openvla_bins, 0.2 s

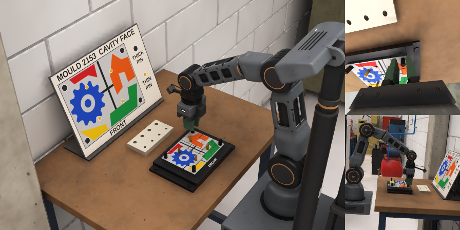R 64 30 1735, 1 79 61, 59 -50 63, 19. Base. Camera 1165, -2 -79 -62

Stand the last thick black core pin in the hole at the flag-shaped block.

128 104 109 128 128 128 161 128 128 128
